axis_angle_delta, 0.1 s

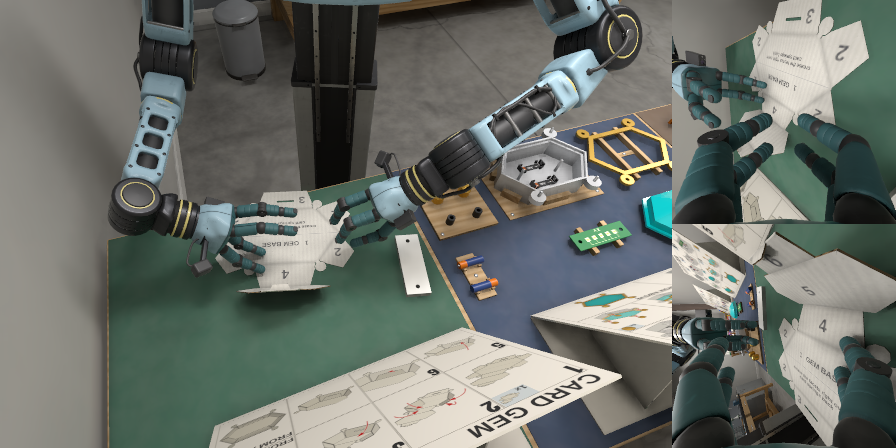R 421 -82 71, -8 86 -50, 9 -49 -87, 112, tips 19 -66 131, 19 66 131, -19 66 130, -19 -65 131. L 399 44 83, 16 -72 -68, -28 63 -73, 25, tips 19 21 130, 19 -20 130, -19 -20 130, -19 20 129. Base. Camera 778 33 654, -57 -1 -82, -5 100 2

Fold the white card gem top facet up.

right position: 0.0 -0.1 -0.4; rotation: 0.78 -0.62 0.08 0.3; index: 0.0 -0.1 0.0; middle: 0.0 2.0 -1.1; ring: 0.0 0.0 0.0
left position: -6.5 0.7 -1.0; rotation: 0.87 -0.21 0.45 8.5; gripper: 1.9; thumb: 0.0 -0.5 0.0; index: 0.0 0.5 0.0; middle: 0.0 0.5 -0.1; ring: 0.0 -0.5 0.0
base: 0.0 0.0 0.0
